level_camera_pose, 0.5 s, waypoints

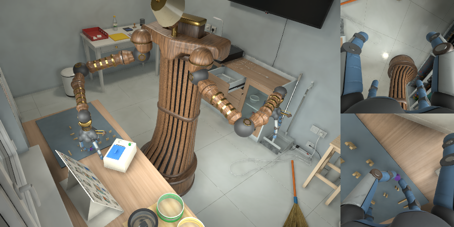R -476 1234 1146, 0 100 0, -70 0 -71, 15, tips 0 -17 179, 140 0 162, 0 18 179, -141 0 161. L 750 1068 1276, 0 100 0, 23 0 -97, 195, tips 0 110 179, 110 0 179, 0 -110 179, -110 0 179. Base. Camera 1279, 4 62 79, 100 -6 0
R381808537500600500430500429015t500500500i500500500m500500500r500500500 L687767569500600500523500403195t500500500i500500500m500500500r500500500 B500500500

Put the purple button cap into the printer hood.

R381806537500600500430500429012t500502500m500498500r502500502
